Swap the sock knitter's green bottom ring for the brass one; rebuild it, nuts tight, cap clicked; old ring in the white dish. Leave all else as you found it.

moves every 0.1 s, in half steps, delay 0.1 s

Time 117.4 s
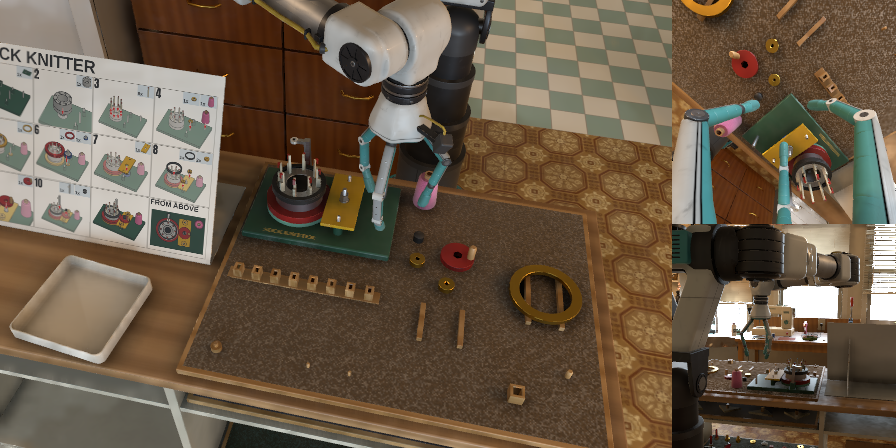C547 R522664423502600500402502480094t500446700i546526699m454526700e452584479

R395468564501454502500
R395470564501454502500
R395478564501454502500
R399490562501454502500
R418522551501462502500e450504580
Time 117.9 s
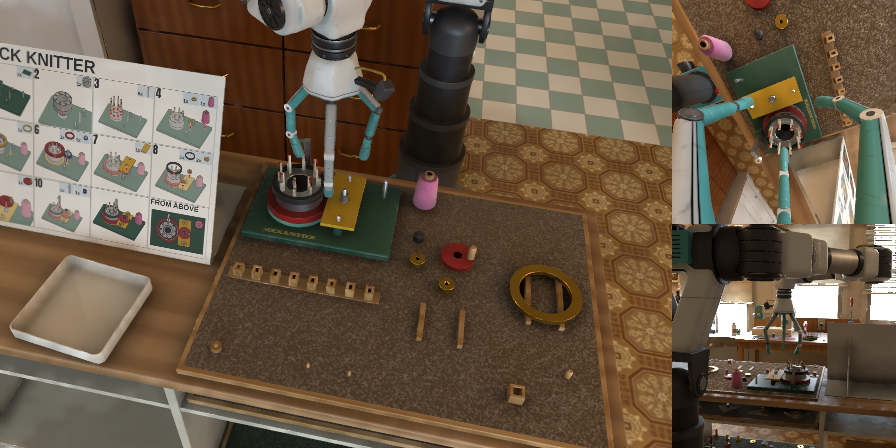C547 R501659435501600500414501450104t500441699i551529699m449529700e438581495

R443548538501472502500
R470556522
R488546509501494502500
R499526503
R503512501
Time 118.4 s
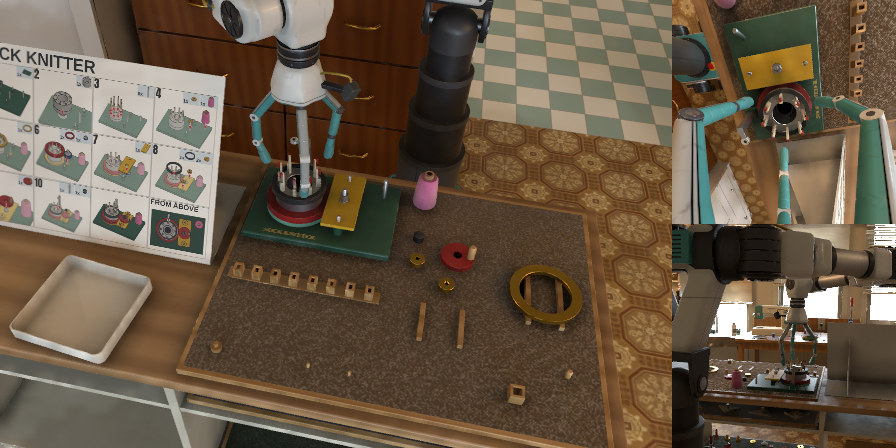C547 R490669441500600500423500437104t500441699i551529699m449529700e431584506

hold
hold
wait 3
R503510501
R503522501
R503532501
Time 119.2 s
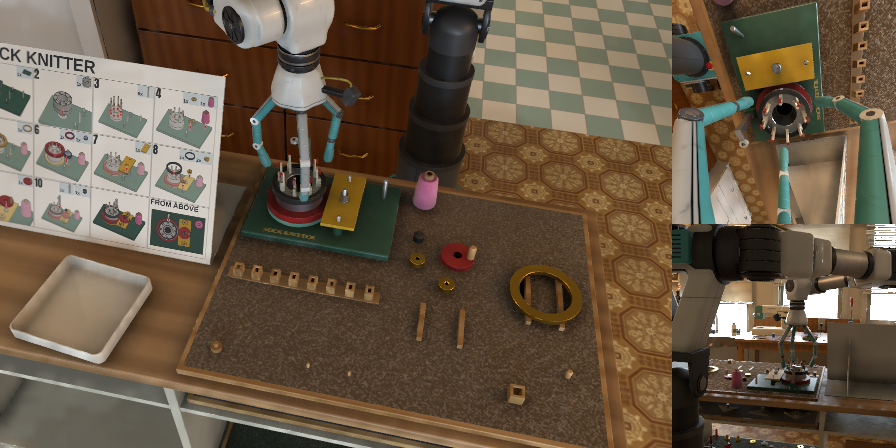C547 R490670441500600500423500437104t500441699i551529699m449529700e431585506

R503530501
R503518501
hold
R503500501
hold
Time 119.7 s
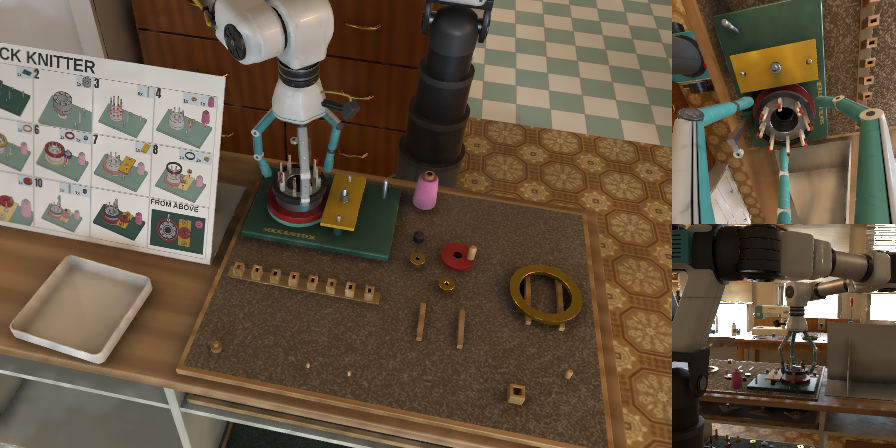C547 R490675441500600500423500437104t500441699i551529699m449529700e432587506

hold
Rt500503500i497499500m502499500
Rt500505500i495498500m504498500
Rt500505500i495497500
Rt500505500i496497500m504498500
Rt500505500i496497500m504498500
Rt500505500i496497500m504498500
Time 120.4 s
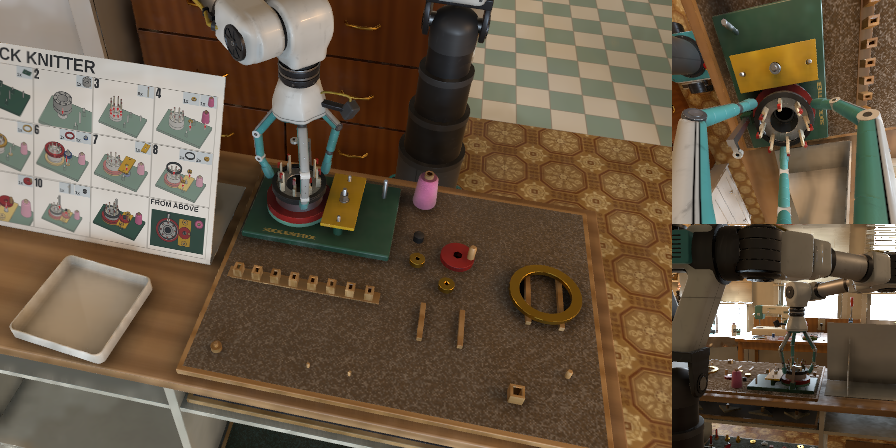C547 R490675441500600500423500437092t500448699i545526699m454527700e432587506

Rt500505500i496498500m504498500
Rt500502500
Rt500508499i489494499m510494499
Rt500513499i482490498m517489498
Rt500514498i481489497m519488497
Rm519489497
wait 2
R503492501
R503486501
R503482501
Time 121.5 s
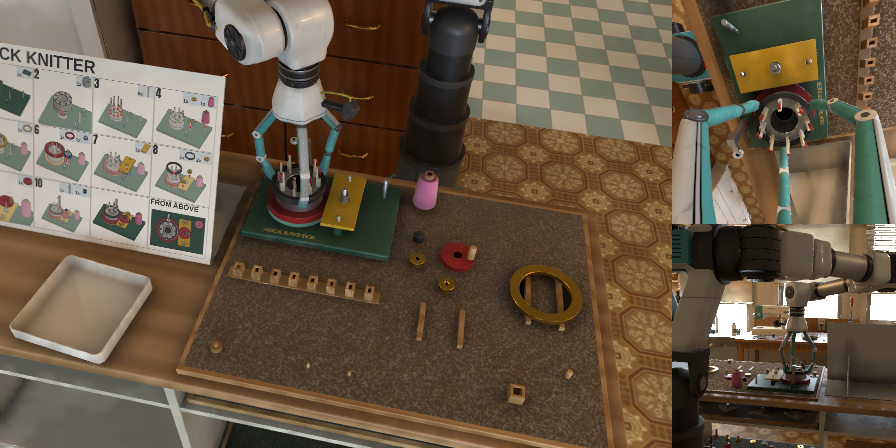C547 R490675441500600500423500437086t500452699i542524699m456526700e432587506

R503482501
hold
hold
hold
hold
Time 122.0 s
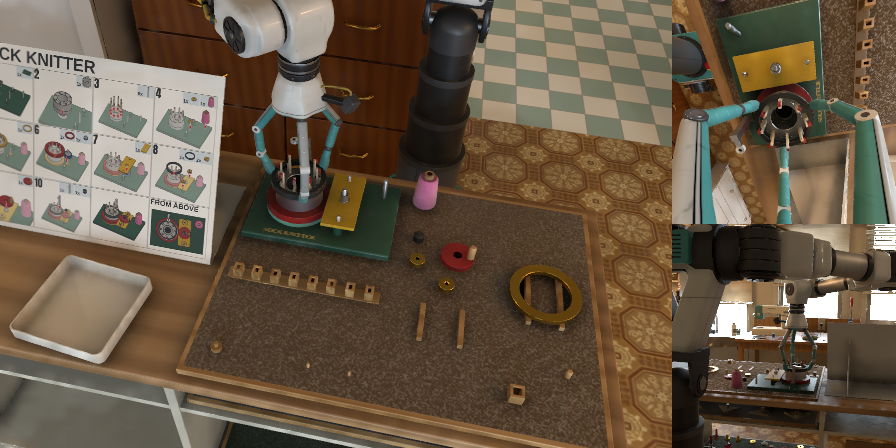C547 R490673441500600500423500437086t500452699i542524699m456526700e431586506

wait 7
R503494503
R505492502
R504484501
R504478501
R503468501
R503464503
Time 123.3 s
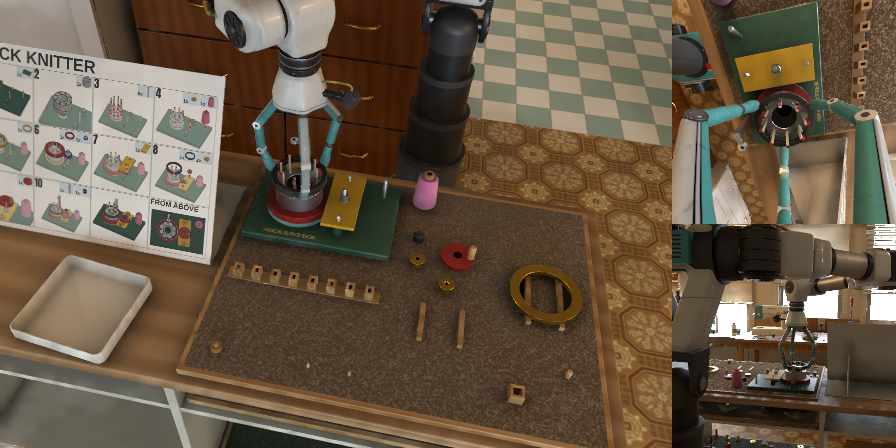C547 R491670441500600500423500437086t500452699i542524699m456526700e431585506

R503460503
R503460501
R503470501
R503484501
hold
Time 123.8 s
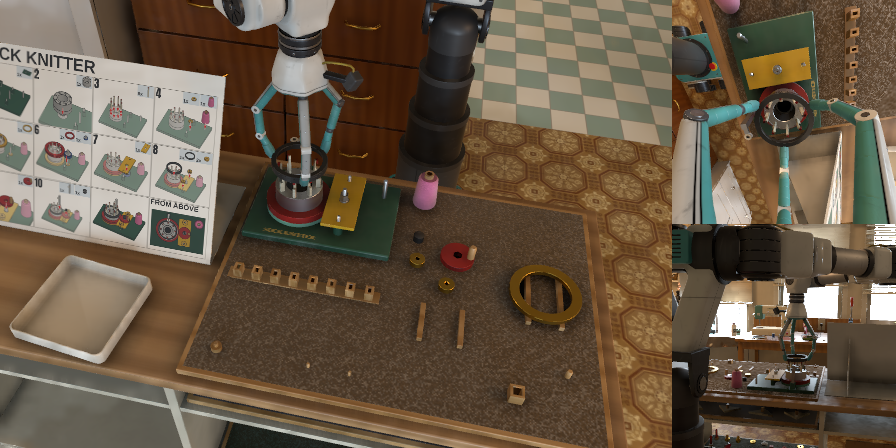C547 R491663441500600500423500437086t500452699i542524699m456526700e431583506

hold
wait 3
R507484502
R515472501
R542474499500504500500e511486479
R574486499500510500500
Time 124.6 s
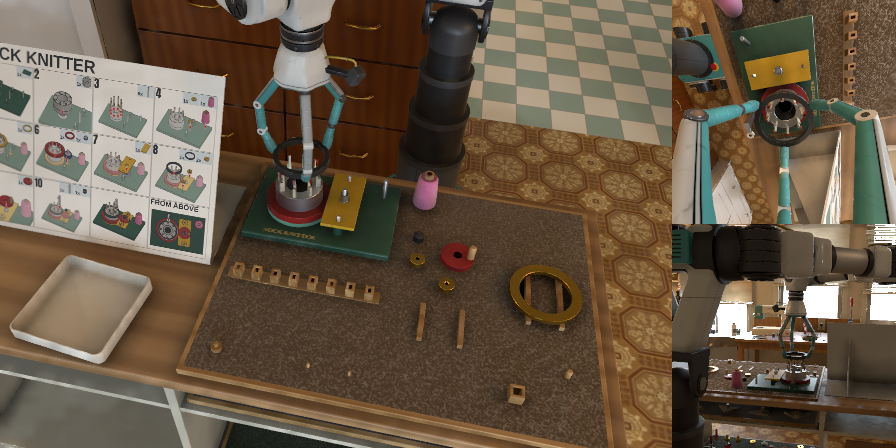C547 R492660441500600500423500437086t500452699i542525699m456526700e431582506

R601500497501514502500
R618510496501514502500
R625516497500516500500i481491498
R629516498500516500500
R629516498499516498500e573508420
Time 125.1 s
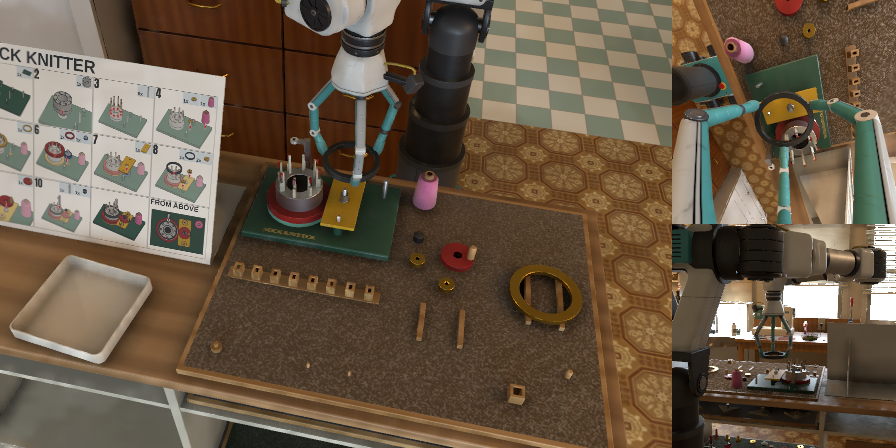C547 R515661440499600501416500445086t500452699i542525699m456526700e441582491

R629516498499516498500e578506423
R626516497500516500500e582512428
R626514497500516500500e586518432
R627516498500516500500e590520437
R625520499499516498500e594520442
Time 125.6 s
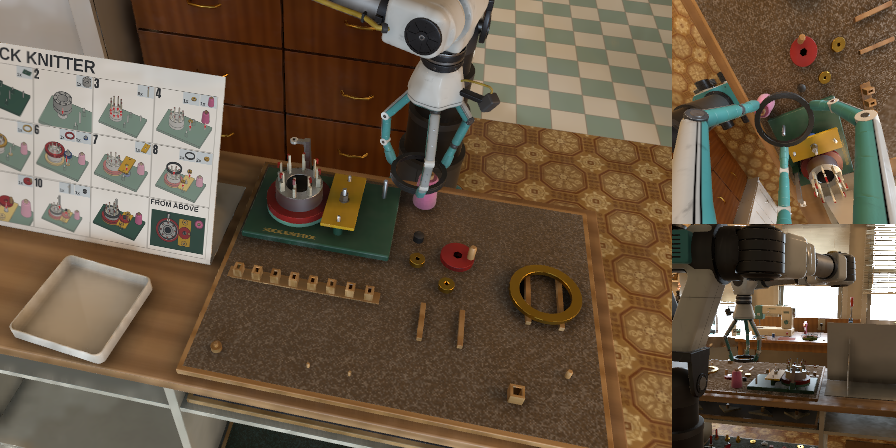C547 R545666439499600501410500457086t500452699i542525699m456526700e464585470

R620534497499516498500i482489497m519490498
R608552499499514498500
R583576500500510500500
R553588500498508501500
R528584501
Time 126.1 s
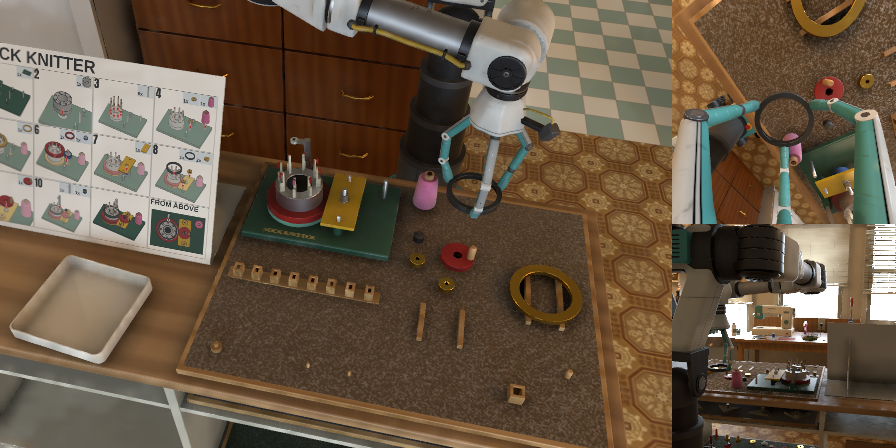C547 R566679438499600502406500466086t500452699i542525699m456526700e482593461

R511568502
R503546503499500498500
R503530503
R503516501
hold
